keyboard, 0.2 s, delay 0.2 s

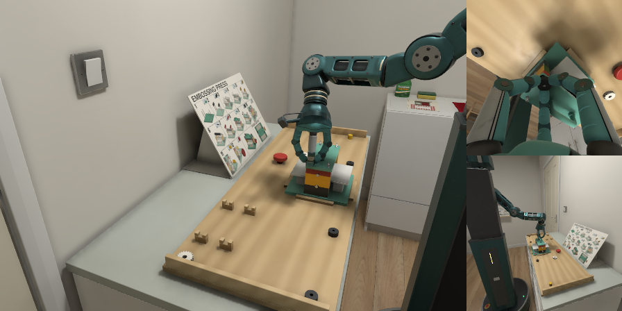R 209 395 829, 0 100 0, 20 0 98, 16, tips 0 -15 151, 14 8 151, -15 9 151. Base. Camera 528, 0 42 91, 100 1 0

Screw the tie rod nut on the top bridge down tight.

> e18 x1
